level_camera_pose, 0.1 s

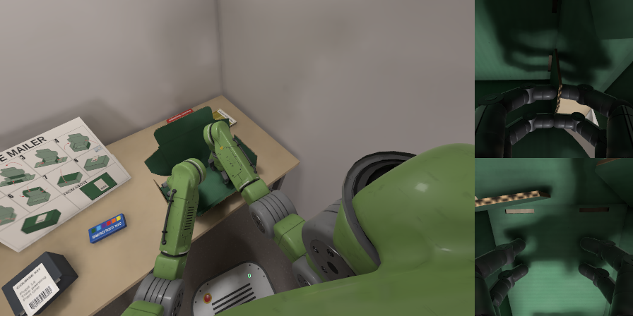R -68 706 435, 0 100 1, 62 1 -79, 65, tips 18 -41 143, 18 40 143, -18 40 143, -18 -42 143. L -242 662 359, -42 84 34, -74 -10 -66, 0, tips 19 10 130, 18 -5 128, -18 -5 127, -18 6 127. Base. Camera 721, 0 81 59, 100 0 0
R483677359500600501562501421065t500500500i500500500m500500500r500500500 L439665340458584534426490434000t500500500i500500500m500500500r500500500 B500500500

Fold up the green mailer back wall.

R483681358500600500561500421050i500493502m500502502r500490502 L440670339458585533426489434000t500487490i500518487m500517489r500482489
